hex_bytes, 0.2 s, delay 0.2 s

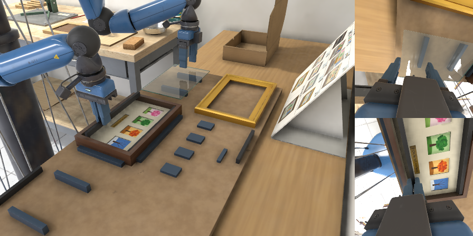R -212 448 688, 4 100 7, 88 0 -47, 8. L 34 436 1060, -3 100 -7, -47 -8 -88, 69. Base. Camera 515, -1 55 84, 100 2 0

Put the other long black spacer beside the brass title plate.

7FC7F884C800800800EF7800800800800800800443800800800
